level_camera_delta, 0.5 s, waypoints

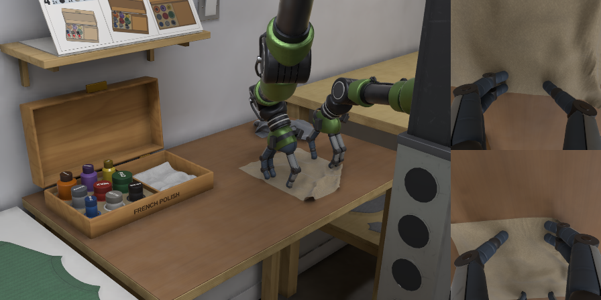R 301 691 1582, 1 100 -1, 64 -1 -77, 58, tips 0 -38 145, 12 38 146, -12 37 146. L 157 691 1444, -1 100 1, 64 1 -76, 56, tips 0 37 145, 12 -36 146, -12 -37 146. Base. Camera 1527, 0 39 92, 100 -1 0

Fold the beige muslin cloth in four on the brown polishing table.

R501504499499500499457t500523495i500480497m500480497 L500504500500500501465t500479496i500516498m500517498 B500500500
